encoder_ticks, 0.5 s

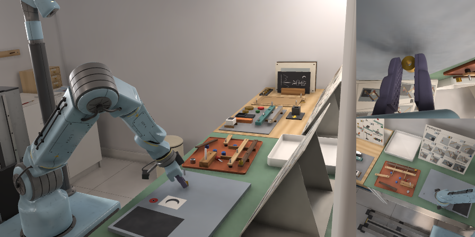R joints 13 44 70 135 -115 50 82, 399 277 36, 38 28 -88, -60 80 -1, 16. Torso joints 416. Base. Camera 890 -628 559, -46 84 -28, 89 46 -7
2192,2544,2850,3589,740,2616,2980,16,416,0,0,2048

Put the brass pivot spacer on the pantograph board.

2211,2487,2904,3517,1000,2647,2835,9,416,0,0,2048
